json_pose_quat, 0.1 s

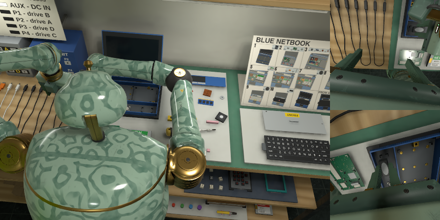R 463 86 896, 0 1 -100, 100 -1 0, 19. L 391 212 1008, 9 -2 -100, -17 -98 0, 110. Base. Camera -261 -186 1842, 60 2 -80, 8 -100 3
{"right": {"position": [0.463, 0.086, 0.896], "rotation": [0.003, -0.711, -0.703, -0.003], "gripper": 0.019}, "left": {"position": [0.391, 0.212, 1.008], "rotation": [0.004, 0.995, -0.087, 0.046], "gripper": 0.110}, "base": [0.000, 0.000, 0.000]}

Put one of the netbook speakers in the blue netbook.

{"right": {"position": [0.463, 0.086, 0.885], "rotation": [0.004, -0.711, -0.703, -0.005], "gripper": 0.000}, "left": {"position": [0.391, 0.211, 1.008]}}
